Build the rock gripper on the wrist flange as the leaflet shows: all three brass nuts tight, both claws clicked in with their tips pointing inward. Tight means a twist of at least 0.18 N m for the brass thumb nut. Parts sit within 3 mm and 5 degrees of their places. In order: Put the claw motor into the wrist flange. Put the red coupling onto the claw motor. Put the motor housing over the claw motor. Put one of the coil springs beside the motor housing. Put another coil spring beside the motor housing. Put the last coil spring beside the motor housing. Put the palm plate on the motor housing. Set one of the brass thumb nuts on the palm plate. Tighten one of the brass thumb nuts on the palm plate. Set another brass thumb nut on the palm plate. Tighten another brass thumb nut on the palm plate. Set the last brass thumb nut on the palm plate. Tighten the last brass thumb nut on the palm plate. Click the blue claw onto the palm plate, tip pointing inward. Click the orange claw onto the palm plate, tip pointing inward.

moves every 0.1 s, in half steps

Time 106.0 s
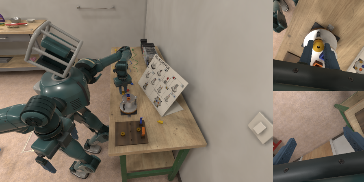C541 R442625308499600500529500596110e371592304 L482673441500600501594499534025e483633514

L500498498500532500500
hold
hold
L500498498500450500510e496484502
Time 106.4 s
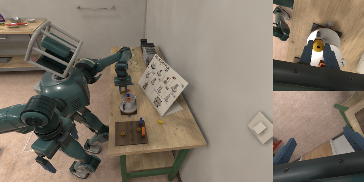C541 R442625308499600500529500596110e371592304 L482673441500600501598499521025e484634514

L500498498500400500507
L500498500500374500500
L500500500500374500500
L500502500500374500500e494486504
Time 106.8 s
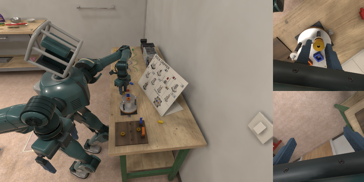C541 R442625308499600500529500596110e371592304 L482672440500600500554500584032e483631514

L500502500500374500500
L500500500500374500500
L500498500500376500500e494484504
L500500500502374500500
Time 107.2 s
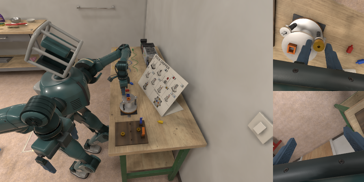C541 R442625308499600500529500596110e371592304 L482673440500600500468500595032e482628515

L500500500502374500500
L500500500500374498500
L500500500500376498500e492482505
L500500500500376500500
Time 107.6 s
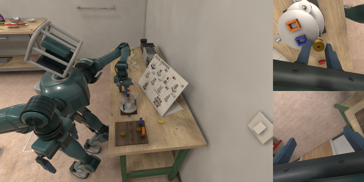C541 R442625308499600500529500596110e371592304 L482673440500600501406500534032e481625515

L500498500500376500500
L500500500500372500500
L500500500500374498500e494486502
L500500500500374500500
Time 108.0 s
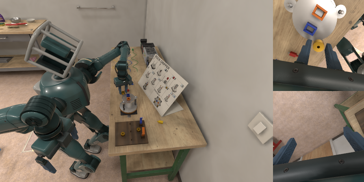C541 R442625308499600500529500596110e371592304 L482673440500600500415500448032e479623515

L500500500500376500500e492480499
L500500500502374500500
L500500500502376500500
L500500500500374500500e492484499
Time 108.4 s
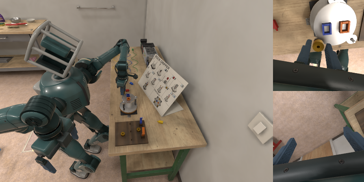C541 R442625308499600500529500596110e371592304 L482673440500600501488501401032e478619515

L500500500500374498500
L500498500500374498500
L500500500500392500482
L500500500500474502500e496494500
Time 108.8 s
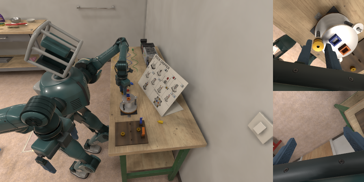C541 R442625308499600500529500596110e371592304 L482673440501600500567500426026e477617515

L500500500500566500500
L500500500500616500500
L500500500500624500500
L500500500500626500500e506512498
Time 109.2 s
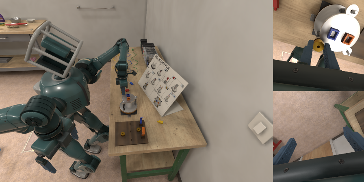C541 R442625308499600500529500596110e371592304 L482673441500600500511500401024e478619515

L500500500500626500500
L500500500500628500500
L500500500500626502500e506514500
L500500500500626502500
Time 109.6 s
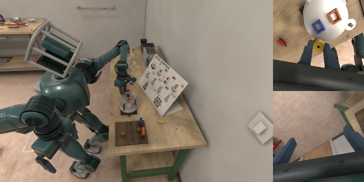C541 R442625308499600500529500596110e371592304 L482673441500600501428501430024e479622515

L500500500500624500500
L500500500498626500500e504514502
L500500500498626502500
L500500500500626502500
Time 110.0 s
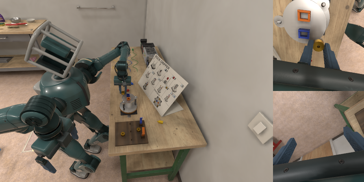C541 R442625308499600500529500596110e371592304 L482673440501600500401501512024e480625515

L500500500500626502500e506514498
L500500500500628500500
L502500500500626500500
L502500500500626500500e504510498
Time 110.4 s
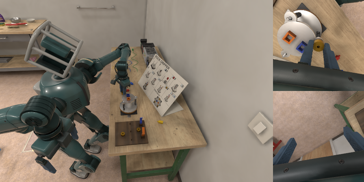C541 R442625308499600500529500596110e371592304 L482673441500600501448500585024e482628515

L502500500500626502500
L502498500500626502500
L500498500500626500500e504512498
L500498500498626500500
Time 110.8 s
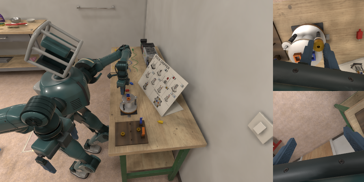C541 R442625308499600500529500596110e371592304 L482673441500600501534499594024e483630514

L500498498498626500500
L502498498500624502500e506512498
L500498498500616502500
L500498498498576500500
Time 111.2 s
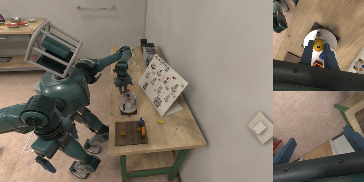C541 R442625308499600500529500596110e371592304 L482673441500600501594500534024e484633514

L500498498498532500500
hold
hold
L500498498500450500510e498492504
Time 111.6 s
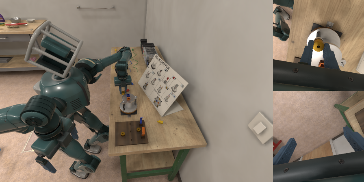C541 R442625308499600500529500596110e371592304 L482673441500600501598500521023e484634514

L500498498500400500509
L500498498500374500500e494482504
L500498498500372498500
L502498500500372498500
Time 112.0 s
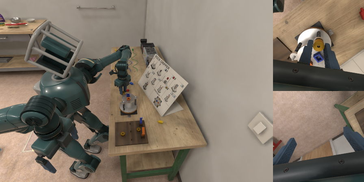C541 R442625308499600500529500596110e371592304 L482673440500600500555499584030e483631514

L500500500500374500500e494486504
L500502500500374500500
L500500500500374500500
L500500500500374500500e494486504
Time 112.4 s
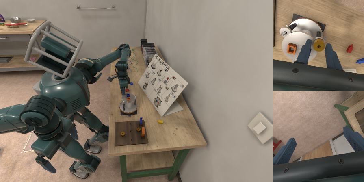C541 R442625308499600500529500596110e371592304 L482673440500600500469500595032e482628514

L500500500500374500500
L500500500500374500500
L500500500502372500500e496484500
L500500500502374500500
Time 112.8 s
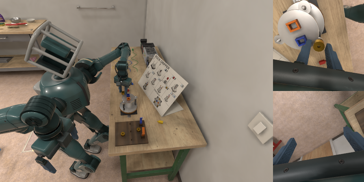C541 R442625308499600500529500596110e371592304 L482673440500600500406500534032e481626515

L500500500500374498500
L500500500500376498500e494488504
L500500502500374500500
L500500500500374500500e492482501
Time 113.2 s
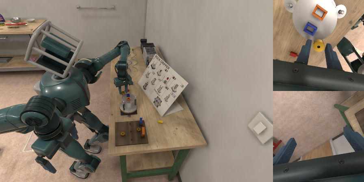C541 R442625308499600500529500596110e371592304 L482673440500600500415500448032e480623515

L500500500500374500500
L500498500502374498500
L500500500500374500500e492482499
L500500500500374500500
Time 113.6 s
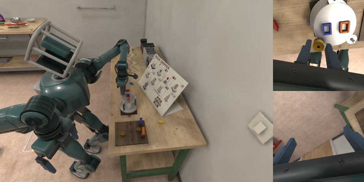C541 R442625308499600500529500596110e371592304 L482673440500600500488500401032e478619515

L500500500500374500500
L500500500502376500500
L500500500502390500482e492482497
L500498500500474500500
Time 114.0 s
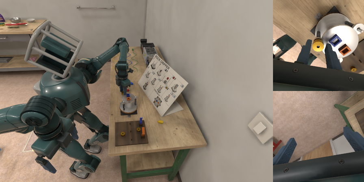C541 R442625308499600500529500596110e371592304 L482673440500600501567501426027e477616515

L500500500500566500500
L500500498500616500500
L500500498498624500500e506512500
L500498500498626500500
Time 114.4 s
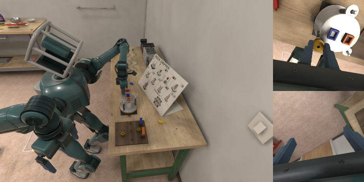C541 R442625308499600500529500596110e371592304 L482673441500600501510501401024e478619515

L500498500500626500500
L500498500500626500500
L500498500500626502500e506514500
L500498500500626502500
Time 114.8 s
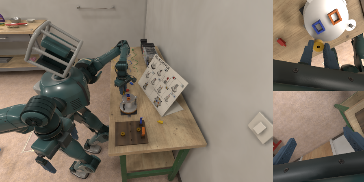C541 R442625308499600500529500596110e371592304 L482673440500600501429501429024e479622515

L500498500500628502500
L500498500498626502500e504514502
L500498500498626502500
L500498500500626502500e504510502
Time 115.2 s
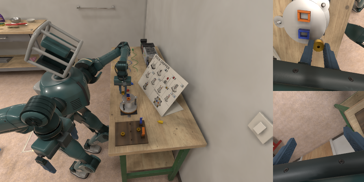C541 R442625308500600500529500596110e371592304 L482673440500600500401500512024e480625515

L502498500500626500500
L502498500500626500500
L502498500500626502500e504510500
L502498500500626502500
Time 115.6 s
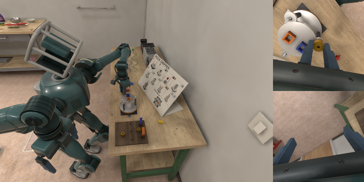C541 R442625308499600500529500596110e371592304 L482673440500600501448500585024e482628515

L502498500500626500500
L502498500498626500500e504514498
L502498500498626500500
L502498498498626500500e502506498
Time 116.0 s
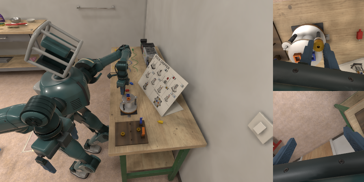C541 R442625308499600500529500596110e371592304 L482673441500600500534499594024e482631514

L502498498500626500500
L502498498500626500500
L502498498500616500500
L502498498498574500500
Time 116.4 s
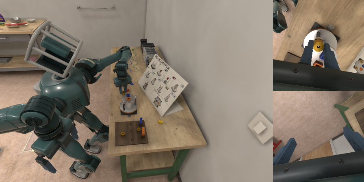C541 R442625308499600500529500596110e371592304 L482673441500600501594499534024e484633514

L500498498498530500500
hold
hold
L500498498500450500510e498490502
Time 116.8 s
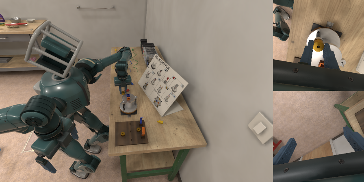C541 R442625308499600500529500596110e371592304 L482673441501600501598499521024e484634514

L500498498500400500509
L500498498500374500500e494480504
L500500500500374500500
L500500500500374500500
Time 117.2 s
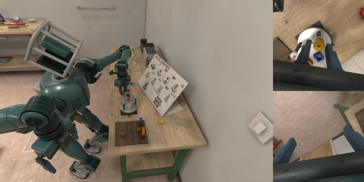C541 R442625308499600500529500596110e371592304 L482672440500600501554499584033e483631514

L500500500500374500500
L500500500500376500500e494484504
L500500500500376500500
L500500500500376500500
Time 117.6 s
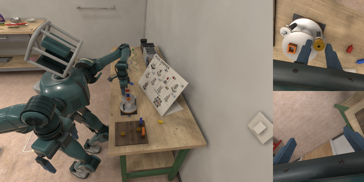C541 R442625308499600500529500596110e371592304 L482672440500600500468500595033e482628515

L500500500500374500500e494486502
L500500500500374500500
L500500500502374498500
L500500502502374500500e494486502
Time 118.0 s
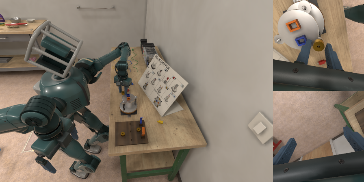C541 R442625308499600500529500596110e371592304 L482673440500600501406500534033e481626515

L500500500500374500500
L500498500500374498500
L500500500500376498500e494484502
L500500500500374500500
